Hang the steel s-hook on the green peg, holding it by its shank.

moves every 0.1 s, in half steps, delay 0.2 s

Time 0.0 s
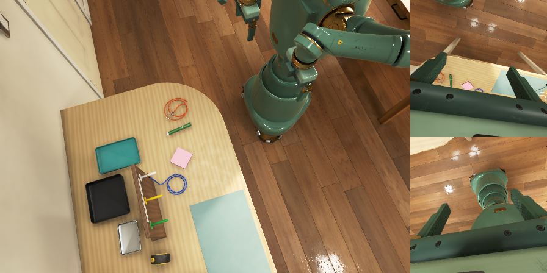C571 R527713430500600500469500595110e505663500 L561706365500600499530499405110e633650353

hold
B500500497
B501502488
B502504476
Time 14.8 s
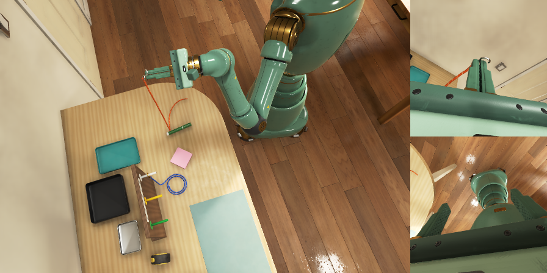C571 R511713478500600500542500591110e542663543 L447679359401507487485445582001e532736344

hold
hold
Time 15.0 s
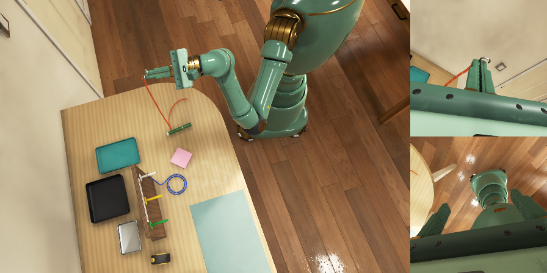C571 R511713478500600500542500591110e542663543 L447679359401507487485445582001e532736344

hold
hold
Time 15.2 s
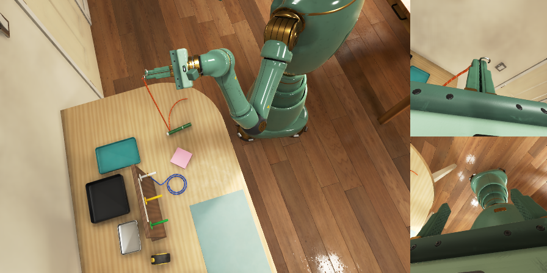C571 R511713478500600500542500591110e542663543 L447679359401507487485445582001e532736344

hold
hold
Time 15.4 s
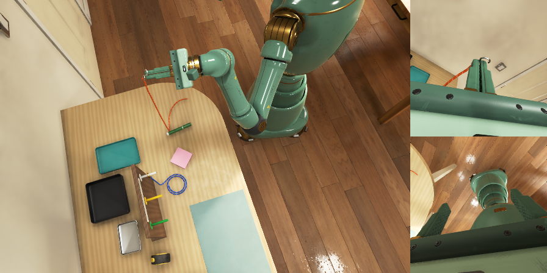C571 R511713478500600500542500591110e542663543 L447679359401507487485445582001e532736344

hold
hold
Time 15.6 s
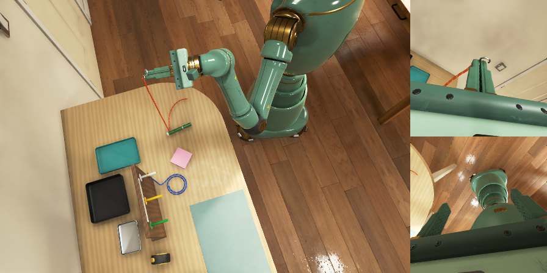C571 R511713478500600500542500591110e542663543 L447679359401507487485445582001e532736344

hold
hold
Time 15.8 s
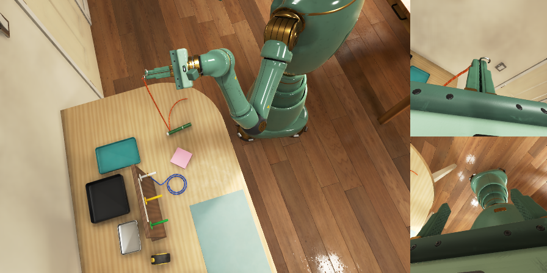C571 R511713478500600500542500591110e542663543 L447679359401507487485445582001e532736344

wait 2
B498503501
B495507502
B492511504
B489514507
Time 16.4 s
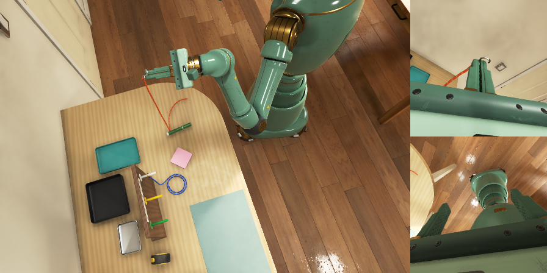C571 R511713478500600500542500591110e542663543 L447679359401507487485445582001e533736344

B486518508
B483523509
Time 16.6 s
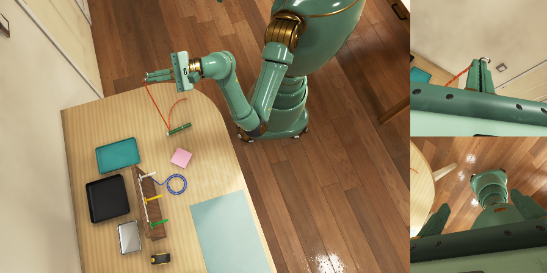C571 R511713474500600500542500591110e542663540 L448679356401507486485445582001e534736341

B481526511
L501500496 B479529512
